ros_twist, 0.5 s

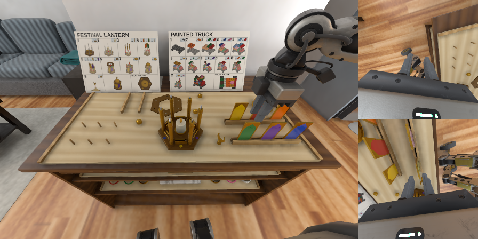R 362 -287 160, 0 0 -100, -99 14 0, 22. L 292 425 194, 0 0 -100, 81 -58 0, 30. Base. Head -9 46. Camera 120 -13 428, 69 -11 -72, -16 -99 0

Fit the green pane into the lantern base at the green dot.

right_twist: {linear: {x: -0.001, y: -0.005, z: -0.018}, angular: {x: 0.00, y: 0.00, z: -0.01}}
right_gripper: {position: 0.022}
left_twist: {linear: {x: 0.000, y: 0.000, z: 0.000}, angular: {x: 0.00, y: 0.00, z: 0.00}}
left_gripper: {position: 0.030}
cmd_vel: {linear: {x: 0.000, y: 0.000}, angular: {z: 0.000}}
head: {pan: 0.00, tilt: 0.00}
